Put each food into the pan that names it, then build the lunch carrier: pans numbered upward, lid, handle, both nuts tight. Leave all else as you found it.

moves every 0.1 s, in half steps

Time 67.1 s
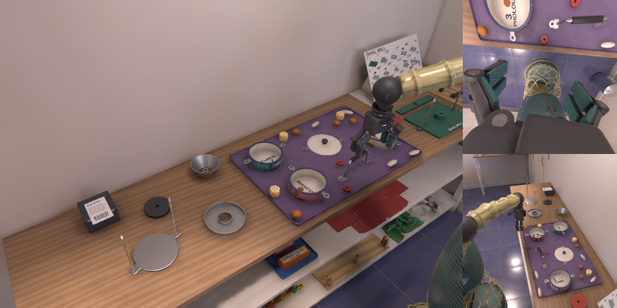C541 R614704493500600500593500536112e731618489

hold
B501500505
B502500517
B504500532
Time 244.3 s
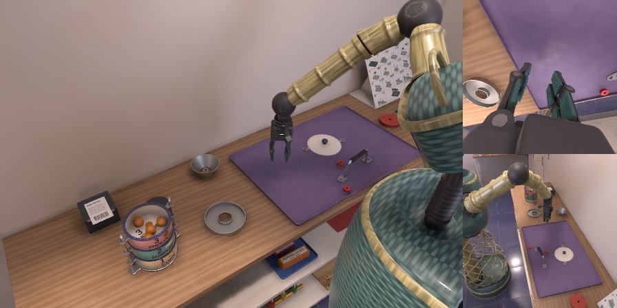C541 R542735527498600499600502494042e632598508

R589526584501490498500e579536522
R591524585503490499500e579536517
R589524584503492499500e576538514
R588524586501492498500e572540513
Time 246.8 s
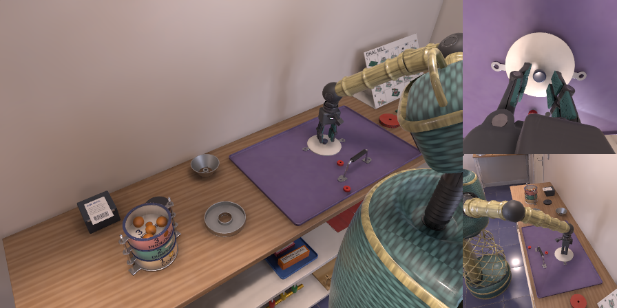C541 R600759582500600500599500514042e671629518

R499522497e500516506
R501506498e499504502
hold
R499498497500502500460
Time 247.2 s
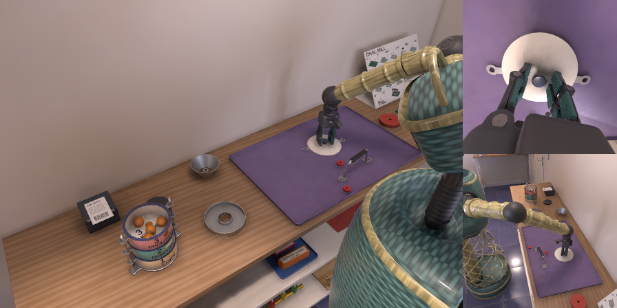C541 R600762582500600500599500514042e671631519

R499498497500502500460
R501498498500500500460
R501498498500500500472
hold
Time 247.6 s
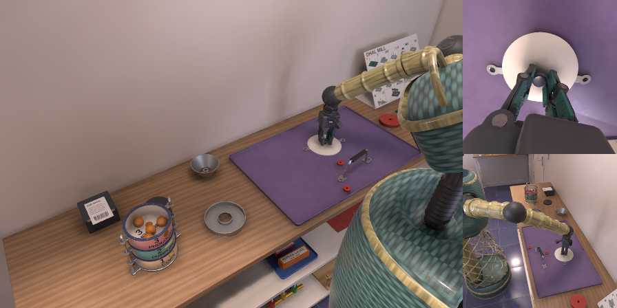C541 R600762581500600500599500513025e671631519

R498498499
hold
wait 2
R494486494
R486472486500498500500
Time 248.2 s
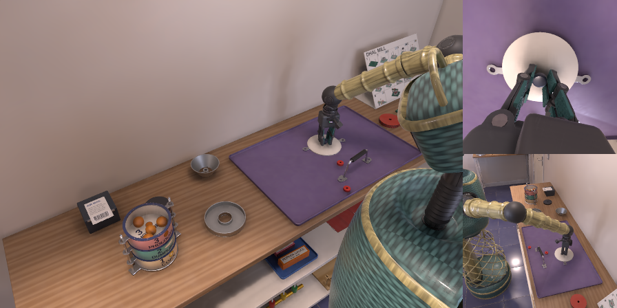C541 R599761581500600500599500513025e671630518

R465460473500496500500
R447456458500496500500e483470494
R430460446500494500500e472468496
R424466439500492500500e461466497
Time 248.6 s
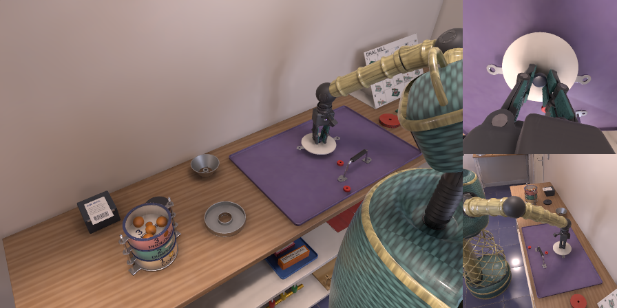C541 R589753573500600500599500517025e667623517

R421468436500492500500e455466497
R419468435500494500500e453468496
R419468435500494500500e448468497
R416468437497492501500e446470496
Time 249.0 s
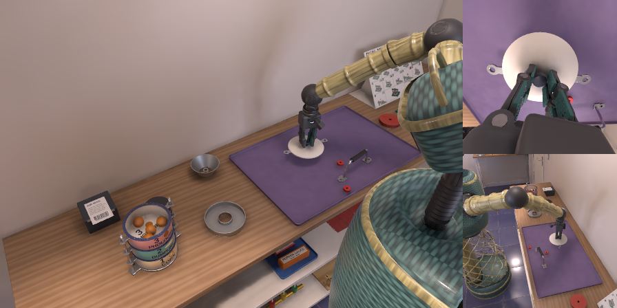C541 R572746559501600501598499522025e656615516

R416468437497492501500e444470495
R419470435500494500500e443472493
R420468438500494500500e444472491
R419468435499492502500e442474490
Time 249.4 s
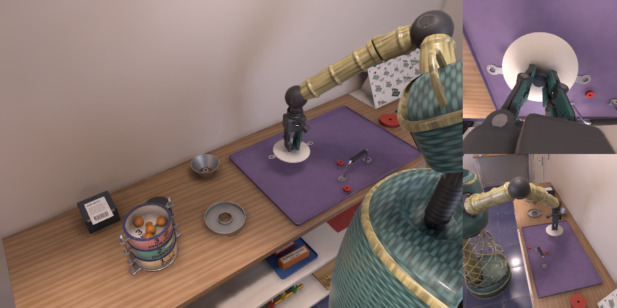C541 R554740546501600500596499527025e643609515

R419468435499492502500e440474489
R418470437500492500500e438476489
R418468437500492500500e437480486
R419468435500494500500e438480484
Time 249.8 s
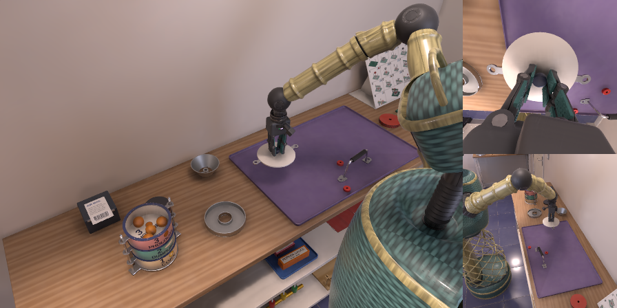C541 R536733532501600501594499533025e629603512

R421468436499494502500
R421470436497492501500
R420470438498492499500e435486481
R418470437500494500500e437488480
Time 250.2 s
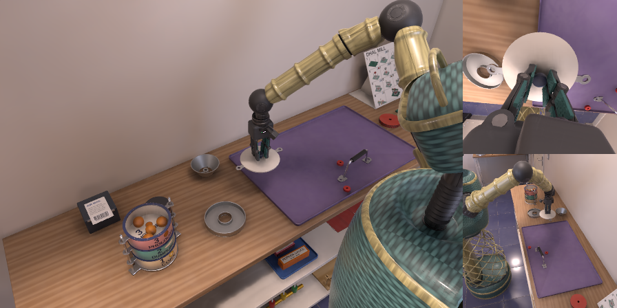C541 R518726518501600500592499538025e614599507

R418470437499494502500e438488478
R420468438499492502500e437488475
R421468436500492500500e437488474
R421470436500492500500e435492473
